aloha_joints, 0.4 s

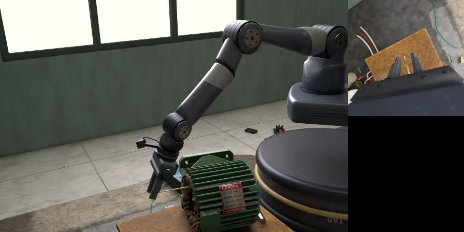R joints -47 87 44 -11 27 22, 540 492 283, 33 23 -91, 57 -82 0, 30. Torso joints 122. Camera 99 1392 867, 35 -88 -32, -94 -35 -5
[-0.826, 1.511, 0.765, -0.197, 0.463, 0.375, 0.27, 0.122]

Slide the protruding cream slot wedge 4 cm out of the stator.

[-0.834, 1.377, 0.896, -0.220, 0.471, 0.400, 0.60, 0.122]
